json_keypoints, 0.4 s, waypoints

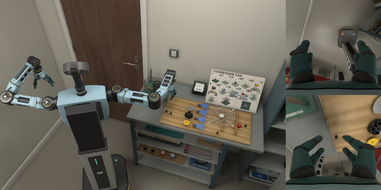R 172 -647 149, -5 6 -100, -69 -73 -1, 52, tips 19 -34 131, 19 34 131, -19 34 131, -19 -34 131. L 339 321 314, 0 0 -100, 0 -100 0, 112, tips 19 66 131, 19 -66 131, -19 -66 131, -19 66 131. Base. Camera -1145 -244 1457, 72 -10 -69, -18 -98 -4
{"right": {"points": [178.4, -653.8, 268.4, 196.6, -620.7, 149.0, 147.4, -672.6, 148.5], "thumb": [18.9, -33.9, 130.7], "index": [18.6, 33.8, 130.8], "middle": [-18.6, 33.8, 131.2], "ring": [-18.6, -33.5, 131.0]}, "left": {"points": [339.0, 321.2, 433.8, 338.7, 255.4, 313.8, 338.7, 387.1, 313.8], "thumb": [18.6, 66.1, 131.1], "index": [18.6, -66.1, 131.0], "middle": [-18.6, -66.1, 131.0], "ring": [-18.6, 66.1, 131.0]}, "base": [0.0, 0.0, 0.000]}

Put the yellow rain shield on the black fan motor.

{"right": {"points": [27.9, -721.6, 231.6, 48.8, -692.7, 111.6, 3.7, -747.7, 111.6], "thumb": [18.9, -33.3, 130.7], "index": [18.6, 33.8, 130.5], "middle": [-18.6, 34.0, 131.2], "ring": [-18.6, -33.0, 130.9]}, "left": {"points": [338.8, 321.1, 433.8, 338.6, 255.3, 313.8, 338.6, 387.0, 313.9]}, "base": [0.1, 0.0, 0.000]}
